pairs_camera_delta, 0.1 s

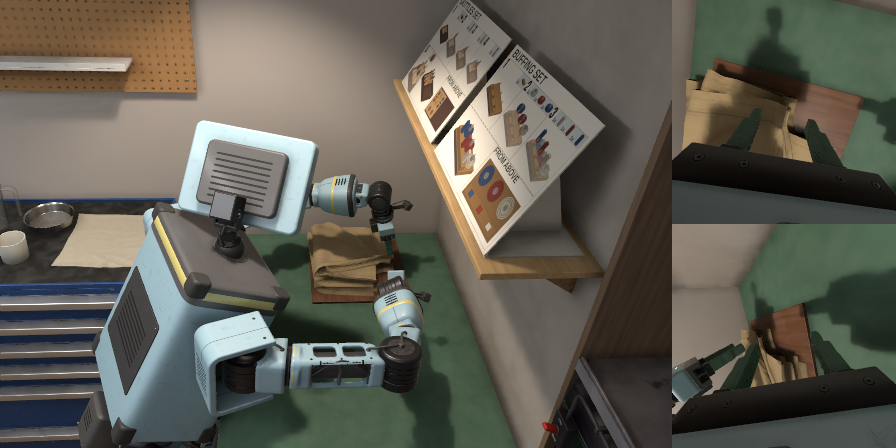R 193 195 1783, 19 6 98, 2 100 -7, 70. L 170 66 1921, 18 73 66, 10 66 -75, 60. Base. Camera 1241, 4 -83 -56

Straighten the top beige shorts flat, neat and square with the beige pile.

R: position x=+0 y=+0 z=+0 | L: position x=-1 y=+1 z=+2 grip=+5 | base forward=+0 left=+0 turn_left=+0.0
